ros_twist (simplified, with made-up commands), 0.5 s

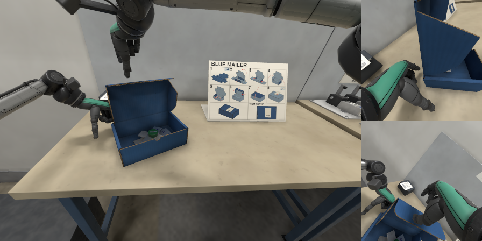R 679 75 287, 35 11 -93, 87 34 37, 38, tips 15 10 124, 15 83 125, 6 43 74, -9 40 65, -21 39 59. L 698 160 53, -32 -26 -91, -73 68 7, 72, tips 15 12 123, 15 -106 124, 7 -43 75, -10 -40 66, -22 -39 60. Base. Camera 223 -16 379, 83 -16 -53, -16 -99 5

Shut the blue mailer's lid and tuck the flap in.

right_twist: {linear: {x: -0.035, y: -0.011, z: -0.063}, angular: {x: -0.02, y: 0.08, z: 0.01}}
right_gripper: {position: 0.038}
right_thumb: {thumb_x: 0.000, thumb_y: 0.000, thumb_z: 0.000}
right_index: {index_x: 0.000, index_y: 0.000, index_z: 0.000}
right_middle: {middle_x: 0.000, middle_y: 0.000, middle_z: 0.000}
right_ring: {ring_x: 0.000, ring_y: 0.000, ring_z: 0.000}
right_little: {little_x: 0.000, little_y: 0.000, little_z: 0.000}
left_twist: {linear: {x: -0.019, y: -0.020, z: -0.001}, angular: {x: 0.00, y: 0.00, z: 0.00}}
left_gripper: {position: 0.072}
left_thumb: {thumb_x: 0.000, thumb_y: 0.000, thumb_z: 0.000}
left_index: {index_x: 0.000, index_y: 0.000, index_z: 0.000}
left_middle: {middle_x: 0.000, middle_y: 0.000, middle_z: 0.000}
left_ring: {ring_x: 0.000, ring_y: 0.000, ring_z: 0.000}
left_little: {little_x: 0.000, little_y: 0.000, little_z: 0.000}
cmd_vel: {linear: {x: 0.000, y: 0.000}, angular: {z: 0.000}}
